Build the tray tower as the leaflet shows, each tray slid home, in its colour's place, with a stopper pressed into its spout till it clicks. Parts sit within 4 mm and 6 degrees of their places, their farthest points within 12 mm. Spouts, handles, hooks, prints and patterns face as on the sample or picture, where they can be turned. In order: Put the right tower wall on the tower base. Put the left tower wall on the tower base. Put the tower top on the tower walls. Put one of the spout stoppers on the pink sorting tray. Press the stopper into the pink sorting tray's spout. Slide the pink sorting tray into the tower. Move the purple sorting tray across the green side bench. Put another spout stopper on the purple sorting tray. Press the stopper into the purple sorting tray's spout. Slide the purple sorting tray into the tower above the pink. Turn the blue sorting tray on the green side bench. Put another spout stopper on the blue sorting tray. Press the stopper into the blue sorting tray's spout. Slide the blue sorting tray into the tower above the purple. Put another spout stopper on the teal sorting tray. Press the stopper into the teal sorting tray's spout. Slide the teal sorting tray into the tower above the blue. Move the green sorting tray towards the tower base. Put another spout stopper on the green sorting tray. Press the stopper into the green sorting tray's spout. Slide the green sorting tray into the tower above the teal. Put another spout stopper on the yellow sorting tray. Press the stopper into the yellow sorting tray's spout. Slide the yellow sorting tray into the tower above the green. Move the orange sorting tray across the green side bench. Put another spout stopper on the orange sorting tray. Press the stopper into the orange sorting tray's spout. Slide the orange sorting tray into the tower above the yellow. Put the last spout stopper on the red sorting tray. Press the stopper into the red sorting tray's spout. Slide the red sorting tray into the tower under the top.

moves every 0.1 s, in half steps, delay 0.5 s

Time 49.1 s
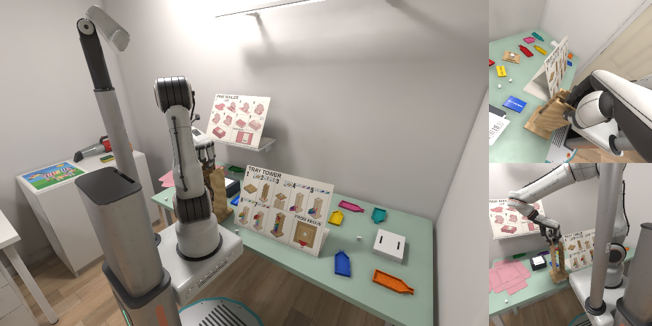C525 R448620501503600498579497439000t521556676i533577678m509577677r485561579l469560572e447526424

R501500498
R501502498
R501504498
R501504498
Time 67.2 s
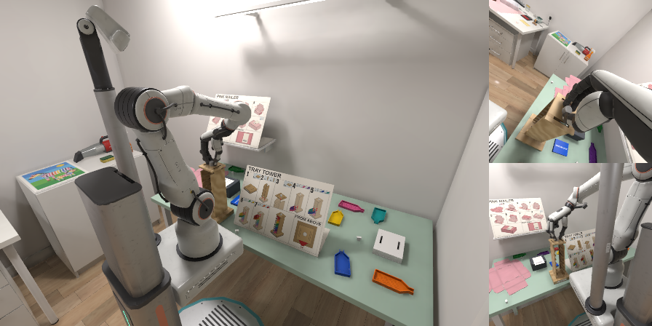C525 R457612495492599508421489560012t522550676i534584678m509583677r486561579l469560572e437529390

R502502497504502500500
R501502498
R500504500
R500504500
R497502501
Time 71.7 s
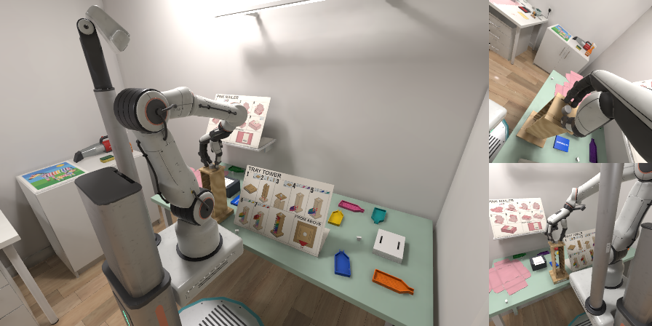C525 R456615496496600506422493563040t521537676i534597678m509598677r486558585l469557577e438529388

R501458498r500501502
R502476501l501500501
R502492501
hold
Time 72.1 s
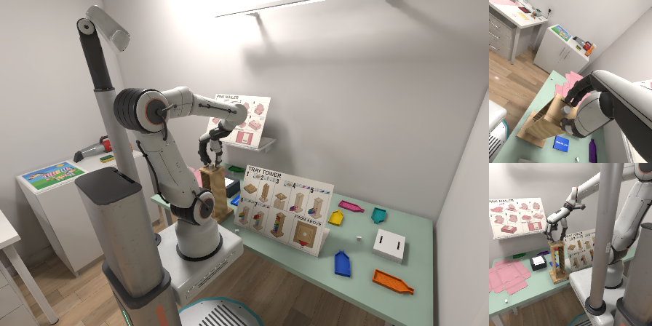C525 R456611496496600507422493562042t521535676i534598678m509599678r486556591l469556584e437529387

R501500498
hold
Rt500495501i499508502m500494497
Rt500479503i496524504m498477481
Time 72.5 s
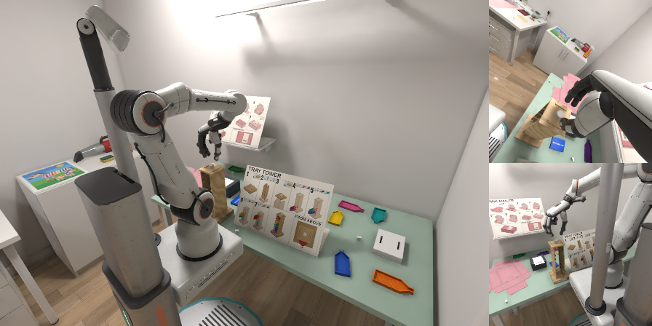C525 R456604496496600507422493563042t521535676i534598678m509599678r486557593l470556585e437530386

Rt500463501i493535501m499464454
Rt500459497i491536496m500475447
Rt500471496i492525495m502491455
Rm501498479
Rm501499491
Rm500500496
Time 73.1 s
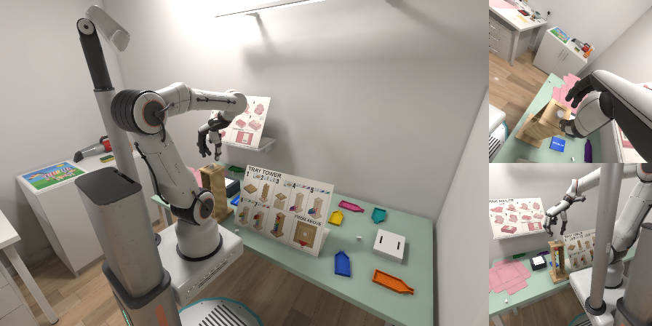C525 R456604496496600506422493563056t521520679i531617682m507580663r486557593l470556585e437530386

hold
R504500500t501507502i500497501
R519502507t500513502i499492502
R539506517501500498500t500515501i500487502
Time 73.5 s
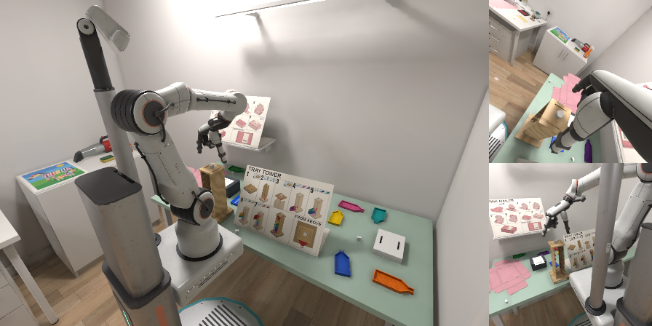C525 R456604496496600506422493563099t521484675i522648676m509561609r486557593l470556585e437530386

R563508528t500511500i500485501
R582510530502502497500t500509500i500489500
R594510531502504497500t500511500i500490500
R601510528503504495500t500511500i500490500
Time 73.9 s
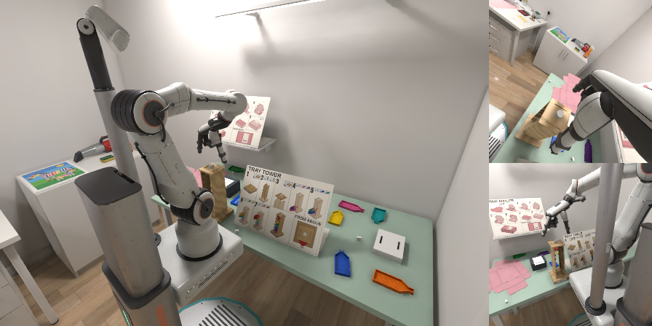C525 R456604496496600506422493563094t521488676i522647677m509562606r486557593l470556585e437529388

R603512524501504494500t500509500i500490500
R603516524501504494500t500509500i500490500
R601520523503504495500t500508496i500490493
R599524522504506493500t500508492i500489486
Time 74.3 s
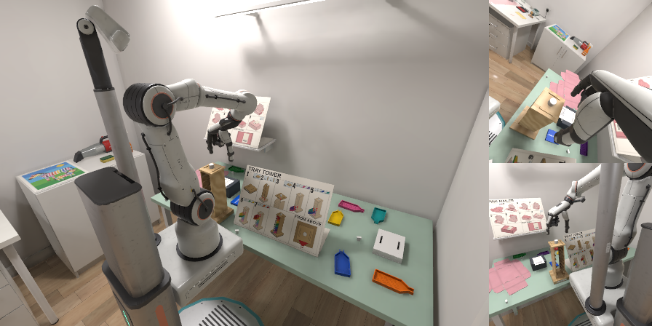C525 R471606502497600507423493563069t522505677i521629678m509562606r486557593l470556585e443526401

R597530523503508492500t501509485i502489480
R594534523503508492500t500507486i502490486
R592542527503508492500i502490493
R587548531503510492500t501506493i501490499
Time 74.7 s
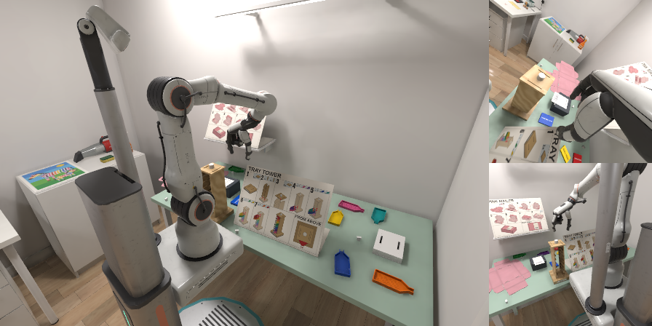C525 R494609509500600509424494565049t522518677i521615678m509562606r486557593l470556585e454525414

R582554535504512493500t502511495i500495500
R574558537504510493500t502510497i500495500
R566566541504512493500t501507499
R558570546503514492500
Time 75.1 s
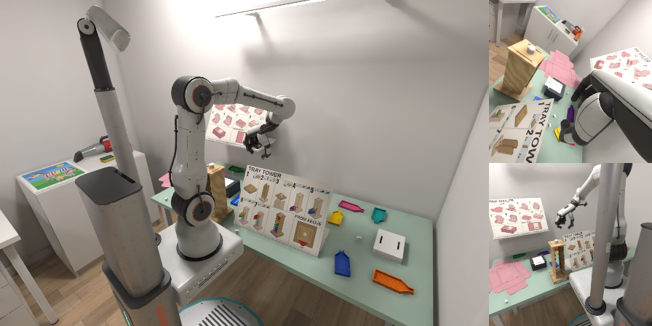C525 R515616514503599510428495569029t522529661i524599657m509562606r486557593l470556585e467527425

R550574552504514490500i500498500
R539574558505512492500t500502500
R527576562505514492500t500502500
R520574567505514492500t500500499i500497499l500500499
